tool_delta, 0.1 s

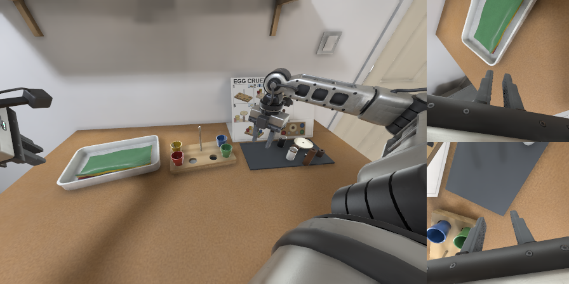R 176 316 413, 0 100 1, 73 1 -69, 43. L -389 212 228, -29 87 41, 50 50 -71, 18. Base. Head -35 38. Camera 433, 0 61 79, 100 0 0

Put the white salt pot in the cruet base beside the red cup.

R536528500500500503500 L500500500 B500500500
